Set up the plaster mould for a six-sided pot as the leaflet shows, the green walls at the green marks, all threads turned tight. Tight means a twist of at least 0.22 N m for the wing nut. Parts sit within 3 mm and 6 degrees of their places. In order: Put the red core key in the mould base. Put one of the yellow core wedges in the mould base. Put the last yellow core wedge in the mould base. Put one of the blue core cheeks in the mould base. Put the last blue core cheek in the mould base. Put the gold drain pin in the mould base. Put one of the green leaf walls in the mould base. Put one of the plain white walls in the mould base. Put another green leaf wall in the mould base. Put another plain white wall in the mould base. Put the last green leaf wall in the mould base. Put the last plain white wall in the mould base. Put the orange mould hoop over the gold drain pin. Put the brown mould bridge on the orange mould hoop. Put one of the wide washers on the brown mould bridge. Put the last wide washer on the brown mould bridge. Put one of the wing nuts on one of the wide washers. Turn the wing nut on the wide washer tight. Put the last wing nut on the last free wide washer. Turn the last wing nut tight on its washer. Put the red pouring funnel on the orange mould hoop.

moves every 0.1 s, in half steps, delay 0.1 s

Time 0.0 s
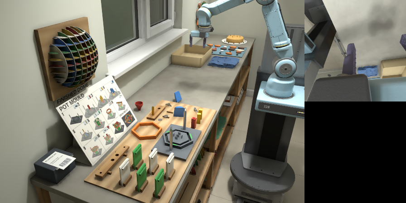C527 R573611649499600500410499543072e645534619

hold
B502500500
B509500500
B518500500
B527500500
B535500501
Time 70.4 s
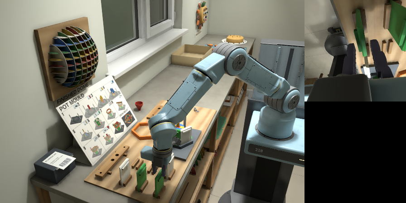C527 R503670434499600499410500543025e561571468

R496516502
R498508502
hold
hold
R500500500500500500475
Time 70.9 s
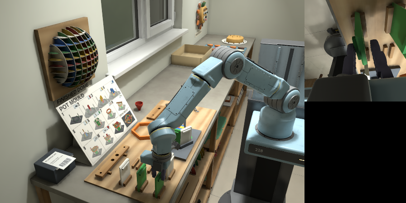C527 R502674434499600499410500543025e559573468

hold
hold
hold
hold
hold
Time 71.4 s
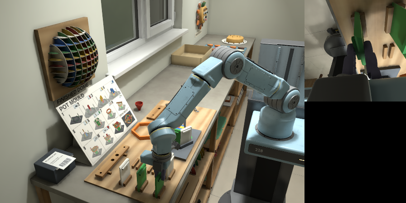C527 R502674434499600499410500543014e559573468

hold
hold
R500488500
R500470500
R500444500
R500422502
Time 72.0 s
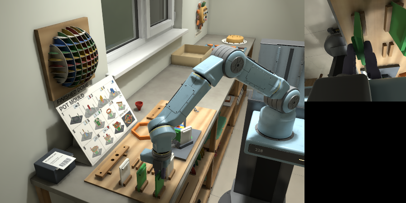C527 R502671434499600499410500543014e560572468

R501404506
R507398515500498500500
R517412536500492500500
R529432559500488498500
R541456582500486498500
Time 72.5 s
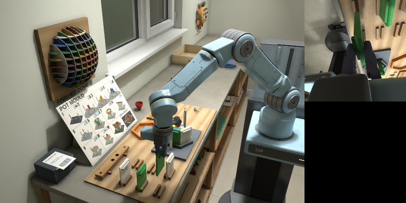C527 R504647438499600499409499541014e569559474

R547470599500482500500
R550478605500480500500
R552480607500480500500
R552482607500482500500
R552480609500482500500
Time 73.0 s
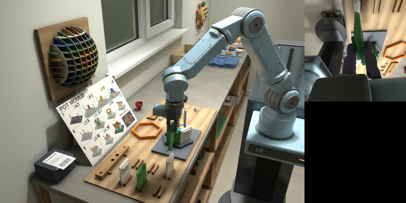C527 R516638464499600499403499525014e581543491

R552480607502480498500
R552480607502480498500
R552480607500480500500
R550482607500480500500
R549488603500482500500
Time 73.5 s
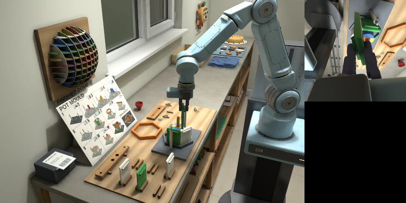C527 R530633494499600499400499507014e596534505

R545498595500484500500
R537524576500486500500
R525552551500490498500
R512584527
R505604513500498500500
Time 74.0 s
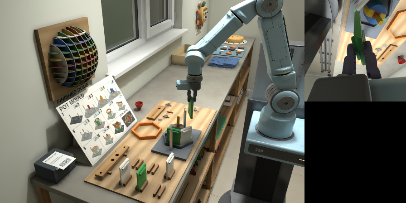C527 R540637517499600499400499493014e602532512

R502602504
R500590500
R500564498
R500538500
R500516500
